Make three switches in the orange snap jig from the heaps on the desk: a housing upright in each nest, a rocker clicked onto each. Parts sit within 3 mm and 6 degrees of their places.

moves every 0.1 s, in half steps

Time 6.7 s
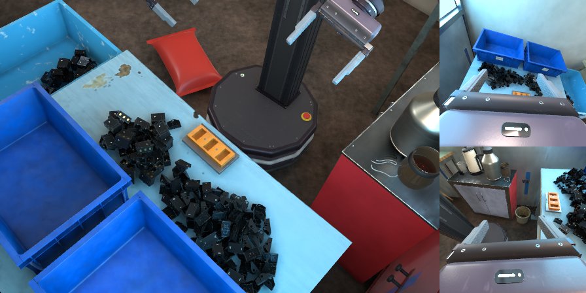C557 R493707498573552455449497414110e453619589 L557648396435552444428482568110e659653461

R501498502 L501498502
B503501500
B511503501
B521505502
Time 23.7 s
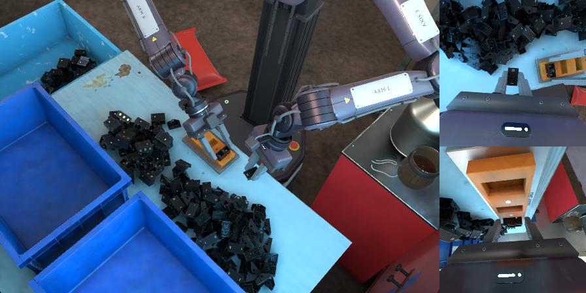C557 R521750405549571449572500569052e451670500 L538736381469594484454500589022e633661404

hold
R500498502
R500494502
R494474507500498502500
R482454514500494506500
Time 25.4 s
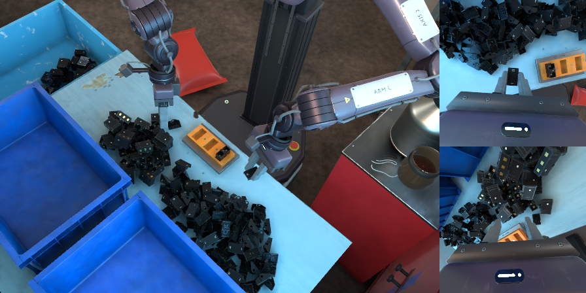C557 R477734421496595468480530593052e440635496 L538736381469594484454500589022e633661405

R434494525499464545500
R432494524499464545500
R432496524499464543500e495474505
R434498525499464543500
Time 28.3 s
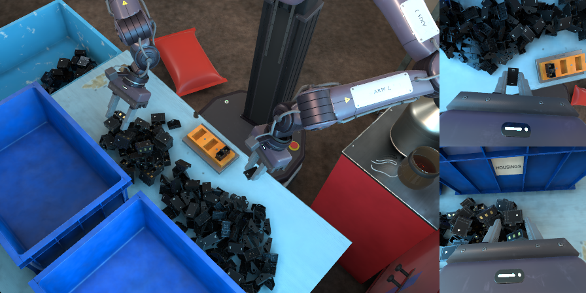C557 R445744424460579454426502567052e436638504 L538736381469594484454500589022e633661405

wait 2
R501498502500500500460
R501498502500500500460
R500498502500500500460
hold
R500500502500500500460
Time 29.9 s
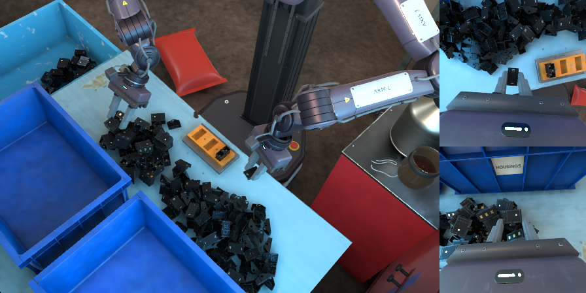C557 R446743424460579454426501567041e436638504 L538736381470594484454500589022e633661405

R507454506499502498500
R519446505499510487500
R535448501500516475500
R549456496501524465500
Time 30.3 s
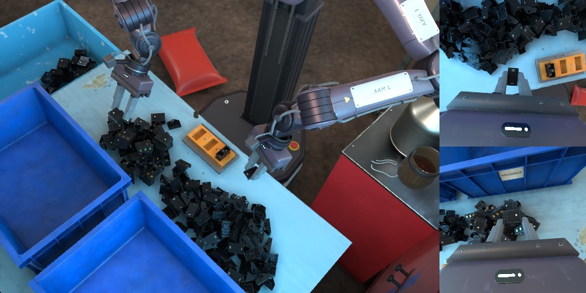C557 R451732424467584456433512573041e435635508 L538736381470594484454500589022e633661405

R558468492503530457500e503498486
R562478491504532453500
R562482491502532453500
R562488493502532453500
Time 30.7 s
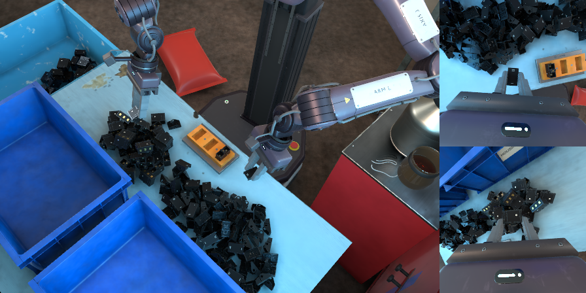C557 R463727422485592463457527586041e435636506 L538736381470594484454500589022e633661405

R562490493502532453500
R562492493502532453500
R562494493500532452500
R560500490500532452500
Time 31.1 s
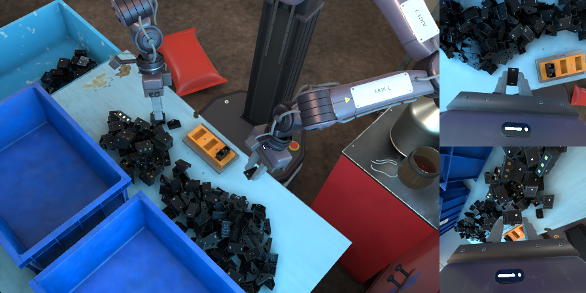C557 R477726420510593465492536593041e436641507 L538736381469594484454500589022e633661405

R562504491500530452500
R562506493502530453500
R560508492502532453500e505536514
R560510492499532454500
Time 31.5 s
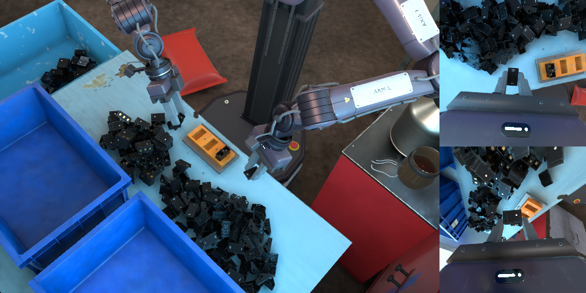C557 R492728417536584459532530590041e437649510 L538736381470594484454500589022e633661405

R562514493499532454500
R562520493500532452500
R562526493500532452500
R558530492501530457500
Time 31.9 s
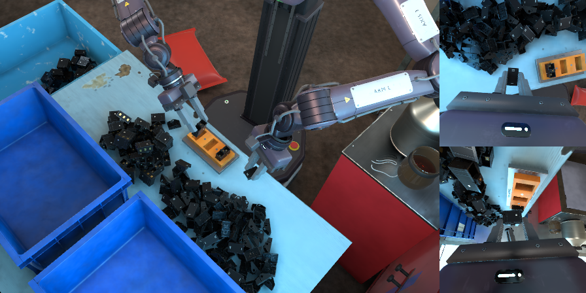C557 R506733415552568449560512579041e440661516 L538736381470594484454500589022e633661404

R553536493500528459500
R538536497499520471500
R518534501500510485500
R508520500500504494500
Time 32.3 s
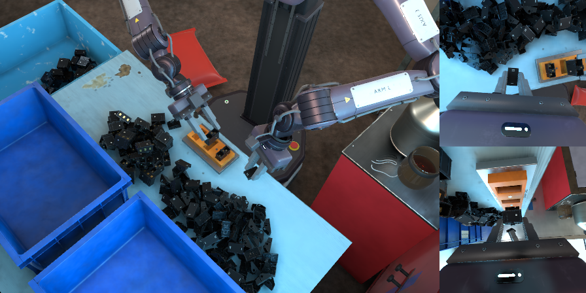C557 R513741413558558442571500570041e445672519 L538736381469594484454500589022e633661404

R503506503
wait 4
R500498502
hold
hold
R498510501501502502500
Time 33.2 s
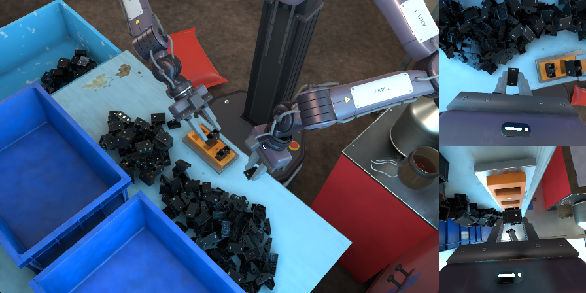C557 R513741413557558442571500570041e446672519 L538736381469594484454500589022e633661404

R496524501505504505500
R498526501
R500520502
R499516504502500500500
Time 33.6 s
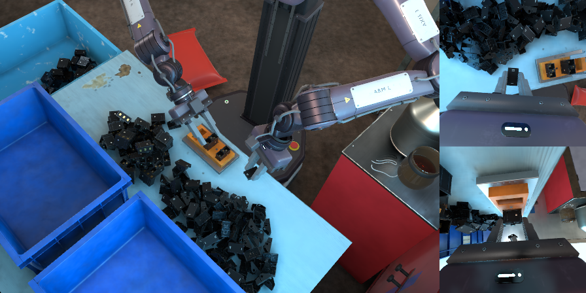C557 R512746413555560442572500569041e447674517 L538736381470594484454500589022e633661404

R501514504
R501516502e504500491
R500512502
R500506502
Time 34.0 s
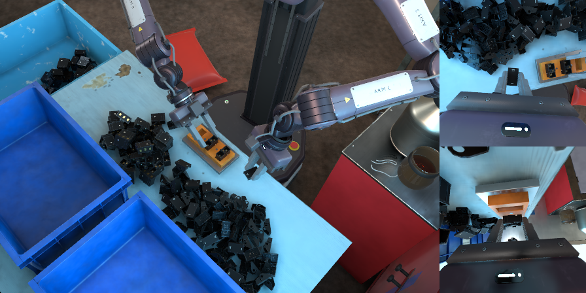C557 R513749413555561443572499569041e448674516 L538736381469594484454500589022e633661405

hold
hold
hold
R500504502500500500511
hold
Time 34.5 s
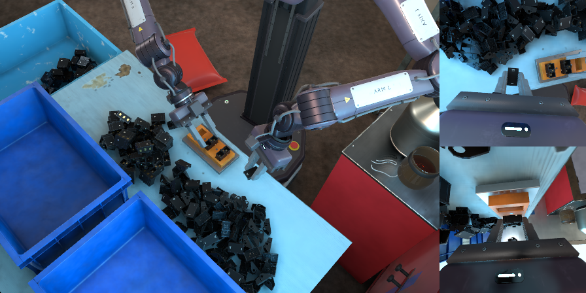C557 R513749413555560443572500569041e448674516 L538736381470594484454500589022e632661405

hold
R500504502
hold
hold
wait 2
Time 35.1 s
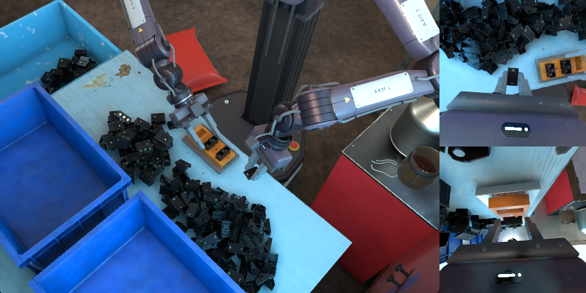C557 R513750413555561443572500569052e448674516 L538736381469594484454500589022e633661405

R494476507500500502500
R489456512500496506500
R480456514499484518500
R477468511498472532500
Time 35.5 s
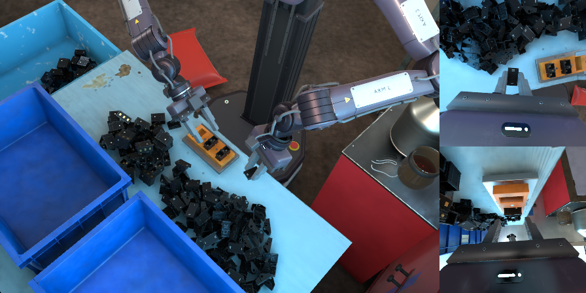C557 R510743415554564445568505573052e444670517 L538736381469594484454500589022e633661405

R477480509498468541500
R480486505497466543500
R478490505497464543500
R478490507498464541500
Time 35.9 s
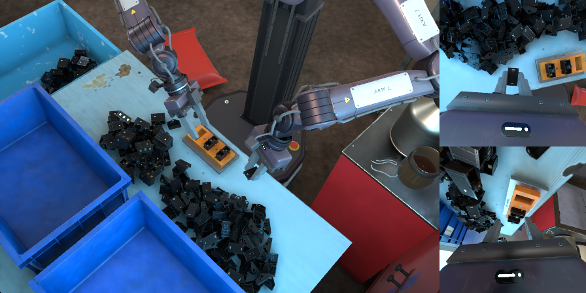C557 R506740416545577455546523586052e441661509 L538736381470594484454500589022e633661405

R478490507497466543500e497456456
R480490507497466543500
R478490507497466543500
R478490507497466543500
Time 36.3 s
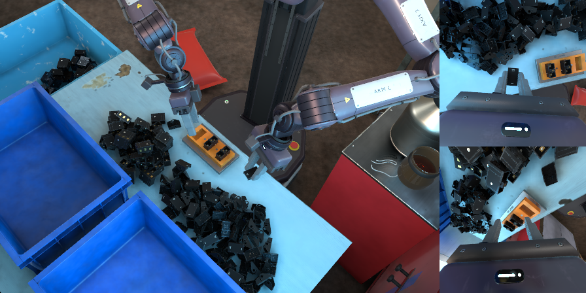C557 R501738417529589464512534593052e441652501 L538736381470594484454500589022e633661405

R478490507497466543500
R478490507497466543500
R478490507498466541500
R478490507497466543500
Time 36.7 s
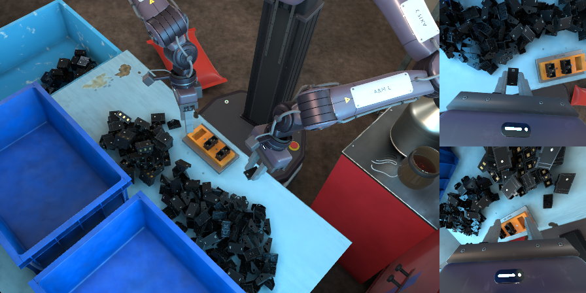C557 R495735418505594467471533590052e443645493 L538736381470594484454500589022e633661405

R478490507497466543500
R478490507497468543500e520472464
R478490507497468543500e517470465
R478488505498466541500
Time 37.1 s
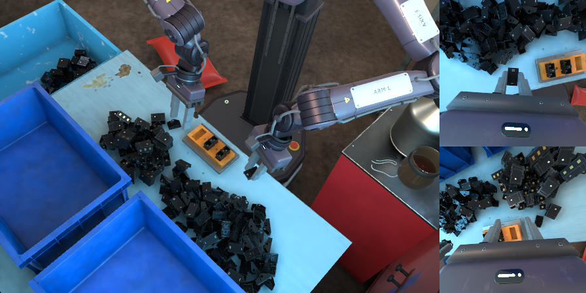C557 R490734419483591463440520578052e447638485 L538736381470594484454500589022e633661404

R480490505498468541500
R480496505497470536500
R482504499498478526500
R484510496499488514500
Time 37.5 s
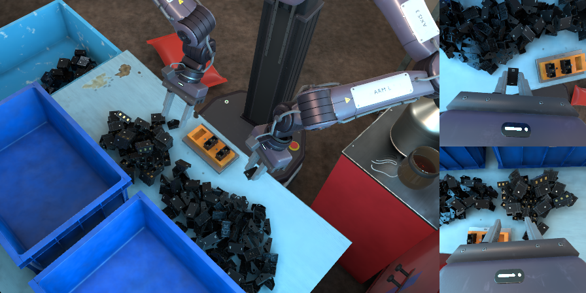C557 R486733419469584456421503562052e450635481 L538736381469594484454500589022e633661404

R492508498499496506500
R498502501500500502500
hold
hold
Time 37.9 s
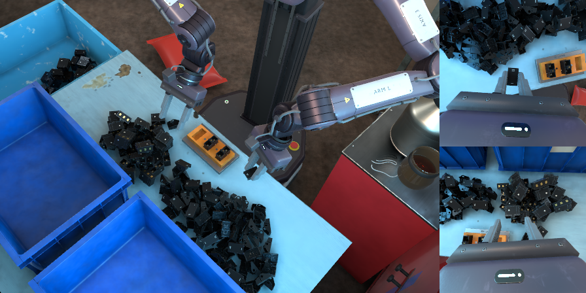C557 R485734418467583455420501560052e451636480 L538736381469594484454500589022e633661404

hold
R495514497493500502500
R490530489488498505500
R489532487491498504500
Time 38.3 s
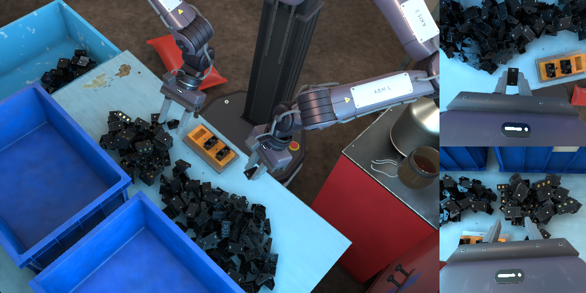C557 R484738417466581452420502560052e451638480 L538736381469594484454500589022e633661404

R489524487
R492520490498500500500
R492516490
R495508495
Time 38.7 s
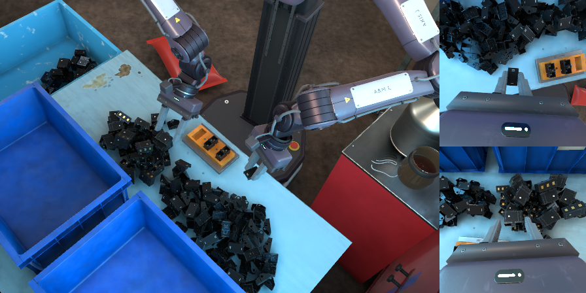C557 R481742413465579450420502560052e452640479 L538736381469594484454500589022e633661404

hold
hold
hold
R500504502500500500460
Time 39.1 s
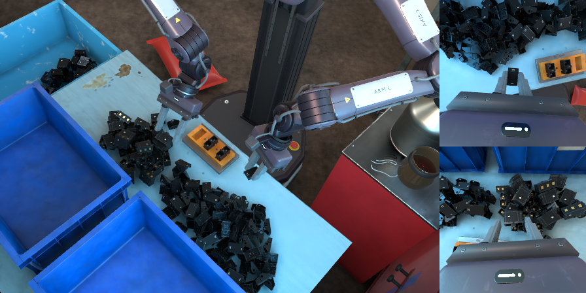C557 R481742413465579450420502560052e453640479 L538736381469594484454500589022e632661404

R500504502500500500460
R500504502499500498460
R500504502499500498460
R499504504500500498490
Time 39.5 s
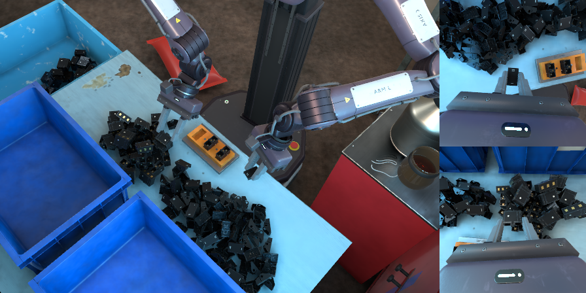C557 R481742413465579450420502560041e453640479 L538736381469594484454500589022e632661404

R499504504500500498490
R499504504500500498490
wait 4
R500482506
R504460509501502496500e490478506
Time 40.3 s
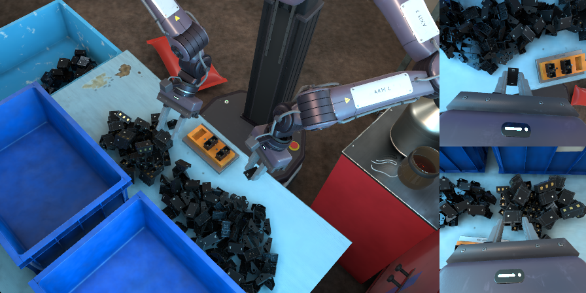C557 R481740413466580450420503560041e452639480 L538736381470594484454500589022e632661404

R508448508501510488500e489476510
R514452512502520478500
R518464511502528468500
R518478509504534462500
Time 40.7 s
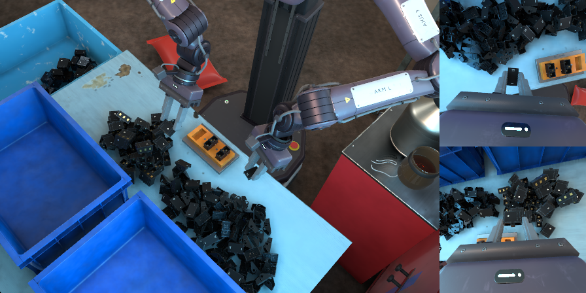C557 R485731415474586457433517573041e448636484 L538736381469594484454500589022e633661404

R520488509504536460500
R520490509504536460500
R520494511503536457500
R520496511503536457500
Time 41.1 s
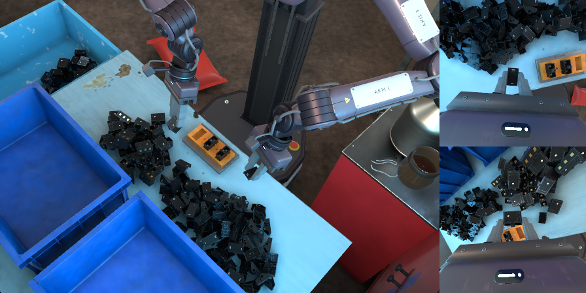C557 R489729417492593464464531588041e444639490 L538736381469594484454500589022e633661405

R520496511503536457500
R520498509503536457500
R520502509504534460500
R520504509504536460500
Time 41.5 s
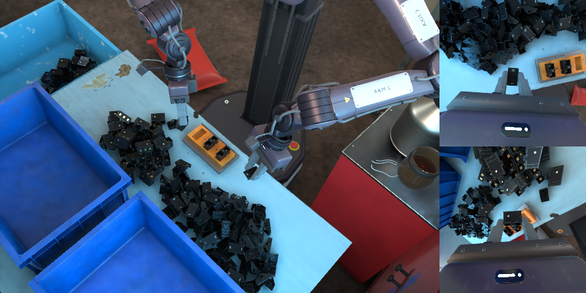C557 R493729418510594466496534594041e441645498 L538736381469594484454500589022e633661405

R520504509503536457500e488526540
R520506511503536457500e489526543
R520508509503536457500
R520510509503536457500
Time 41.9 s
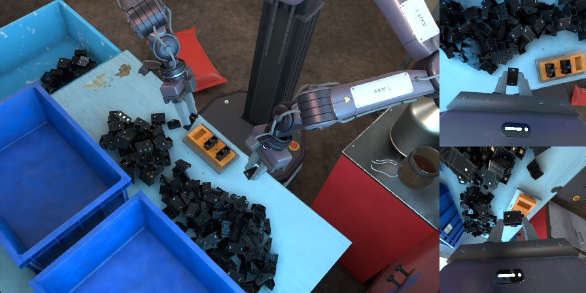C557 R499731420532587462537525589041e438651507 L538736381469594484454500589022e633661405

R520514509502536459500
R520518511502534459500
R518522511502534459500
R516526508503532464500
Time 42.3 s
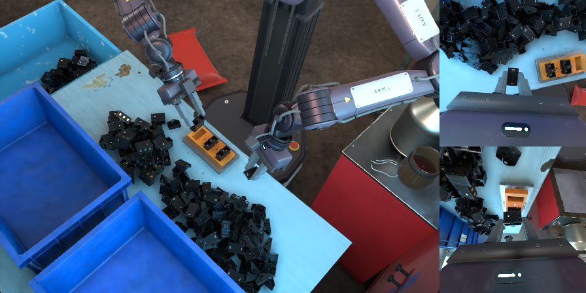C557 R503736422546575454565507576041e439660518 L538736381469594484454500589022e633661405

R513528505502522476500
R507528506499512487500
R501516502500504494500
R500506502
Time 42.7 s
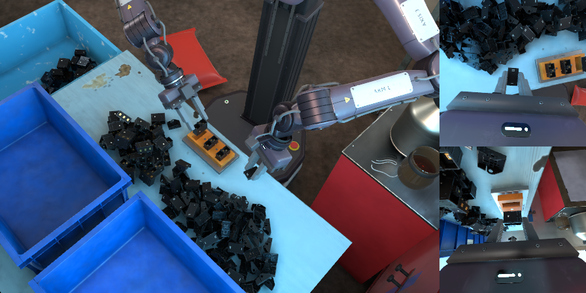C557 R504741422550571450571500570041e441665522 L538736381470594484454500589022e633661405

hold
hold
R499512504503500505500
R499524504506500510500
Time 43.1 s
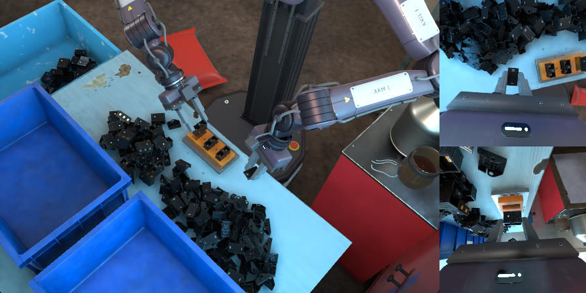C557 R504743422548573451571500570041e441665521 L538736381469594484454500589022e633661405

R500524502504500507500
R500518502503498505500
R500516502
R500514502
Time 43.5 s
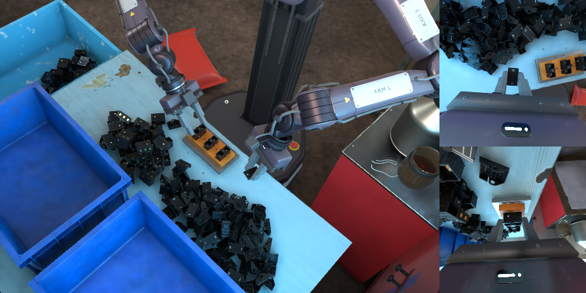C557 R504747422546576453570501571041e442667519 L538736381469594484454500589022e633661405

R501514502
R500514502e502500492
hold
hold
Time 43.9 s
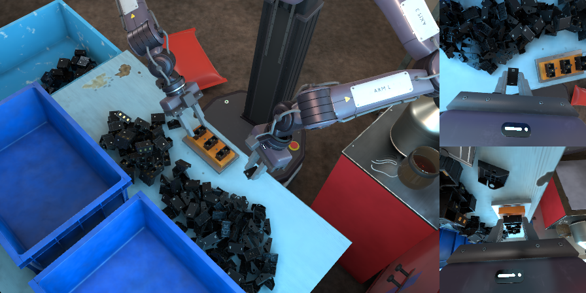C557 R504749422546575453570501571041e442667518 L538736381469594484454500589022e633661405

hold
hold
R500506502502502500511
hold
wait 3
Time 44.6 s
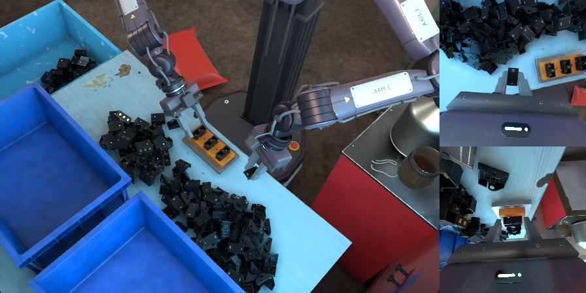C557 R504750422546576453571501571052e443667518 L538736381470594484454500589022e632661405

hold
hold
hold
hold
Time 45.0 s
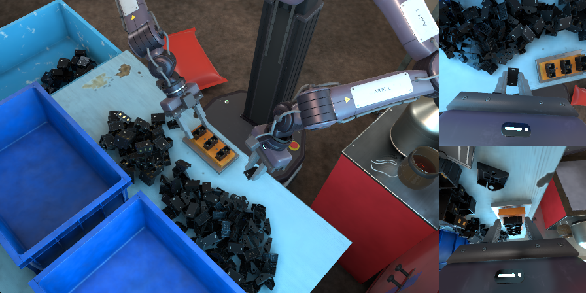C557 R504750422546576453571501571052e443667518 L538736381469594484454500589022e633661405

hold
R496478507 L487502519505494505500
R490456514 L473504541512486509500
R479444526 L460504562517478513500
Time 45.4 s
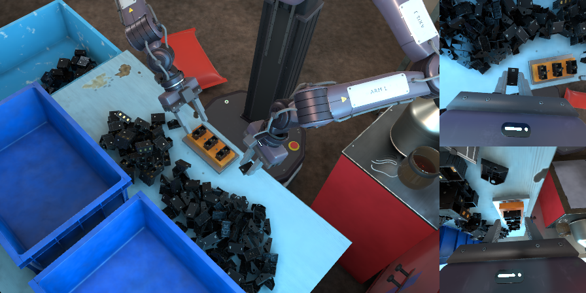C557 R502744424546576453571501570052e441665520 L534737387466593487448492585022e632662405

R469438540 L450506574523474516500
R461436550 L448510576523472516500
R455438557 L454512569521474516500
R457442555 L467516547514484512500
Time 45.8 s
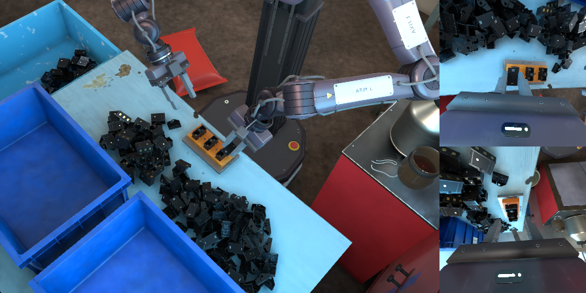C557 R493730435545576453571501570052e436656533 L523739402457590495434473570022e629670408

R463448548500500498500 L483518525507492506500
R472462538 L496512509503496503500
R481474526 L501504502
R491486512 L502500500
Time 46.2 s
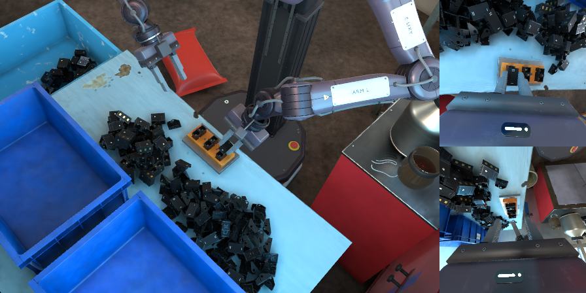C557 R487722442546575453571500570052e435649544 L522742404455589496433470568022e628672409

hold
hold
hold
hold
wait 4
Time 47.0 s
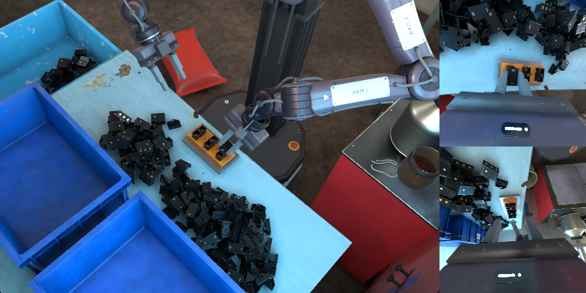C557 R487722442546575453571500570052e435649544 L522742404455589496433470568022e628672409

L502506499507500506500
L503512497512502509500
L502512499509502506500
L500510500503500503500
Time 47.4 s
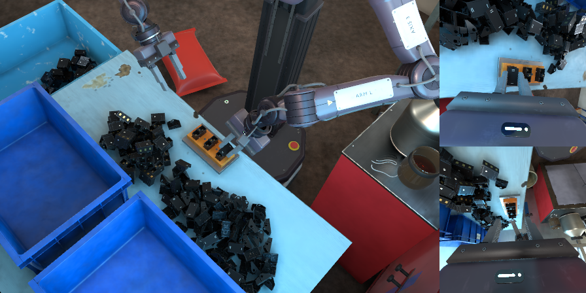C557 R487722442546575453571500570052e435649544 L522744403452588501435464566022e630671410

L497506505
L496500507
L499498506499500498500
L500500502495500495500
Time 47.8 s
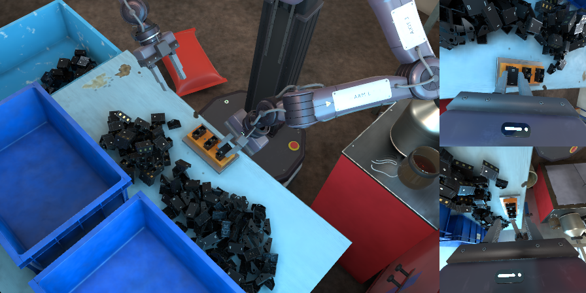C557 R487722442546575453571500570052e435649544 L521745404451587502435463566022e629672410

L499500504488500489500
L499500504482500483500
L499502504477500478500
L499504504477500476500
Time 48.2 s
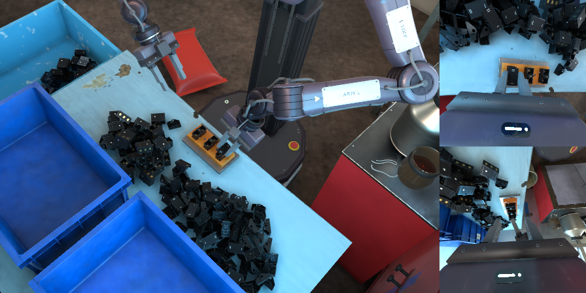C557 R487722442546575453571500570052e435649544 L521745404461592492432477569022e623675409

L499504504477500478500
L500504502478500480500
L502506500486500488500
L502508499
